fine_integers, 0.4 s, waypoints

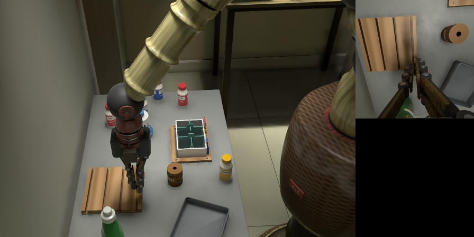R 609 -171 86, 0 0 -100, -91 41 0, 3. Base. Camera 797 497 914, -32 -68 -66, -90 44 -2
60879,-17067,8649,-16998,26396,-10,315,0,0,0

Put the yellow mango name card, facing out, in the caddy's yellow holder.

54594,-19710,12250,-17015,26419,32,1,-6,10,0
